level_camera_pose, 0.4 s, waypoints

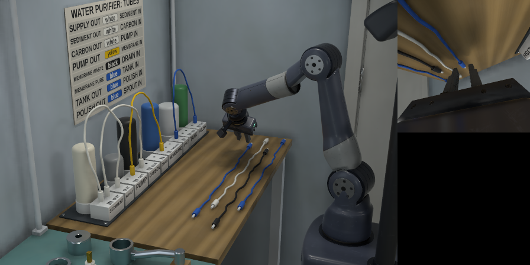R 159 670 1807, 21 79 58, -87 -11 47, 26. Base. Camera 1526, 0 34 94, 100 0 0
R540667702521579558413489547026 B500500500

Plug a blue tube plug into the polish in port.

R542670702526571565407500537026
